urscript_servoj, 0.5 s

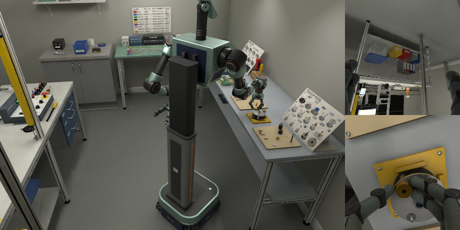R joints 28 -4 61 -4 -88 53, 562 -201 928, 0 -1 -100, 63 -77 1, 24, tips 0 -21 145, 12 20 146, -12 20 147. L joints -41 7 102 1 -111 84, -28 299 882, -76 10 -65, -14 -99 0, 126, tips 0 75 145, 12 -74 147, -12 -74 147. Torso joints 920. Base. Camera -1138 -912 1964, 60 59 -54, 69 -72 -1
servoj([0.4848, -0.0766, 1.0602, -0.0754, -1.5438, 0.9216]) # right
rq_move(206) # right
set_thumb([0.000, -0.021, 0.145]) # right
set_index([0.012, 0.020, 0.146]) # right
set_middle([-0.012, 0.020, 0.147]) # right
servoj([-0.7117, 0.1297, 1.7882, 0.0256, -1.9392, 1.4677]) # left
rq_move(0) # left
set_thumb([0.000, 0.075, 0.145]) # left
set_index([0.012, -0.074, 0.147]) # left
set_middle([-0.012, -0.074, 0.147]) # left
set_torso([0.920])
set_base([0.000, 0.000, 0.0000])

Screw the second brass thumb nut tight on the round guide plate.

servoj([0.4784, -0.0697, 1.0697, -0.0636, -1.5426, -0.2525]) # right
set_index([0.012, 0.021, 0.146]) # right
set_middle([-0.012, 0.020, 0.146]) # right
set_base([0.000, 0.000, 0.0001])
